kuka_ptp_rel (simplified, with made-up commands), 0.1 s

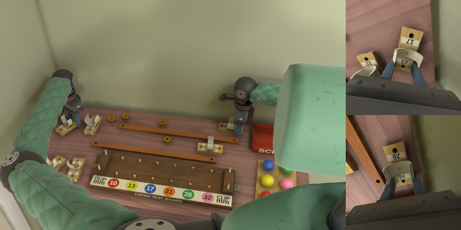R joints 66 29 -83 83 -110 83 -17, 855 -99 16, 0 0 -100, 94 -34 0, 41. L joints 59 42 -57 51 66 -84 -38, 956 576 19, 0 -1 -100, 68 74 0, 41. Torso joints 811. Base. Camera -148 223 1022, 74 -4 -67, -6 -100 -1

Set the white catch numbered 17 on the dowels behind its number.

R: GRIP(32.4)
L: PTP_REL {A1 0.60, A2 0.67, A3 0.36, A4 1.40, A5 0.08, A6 -1.40, A7 0.56}
L: GRIP(31.8)
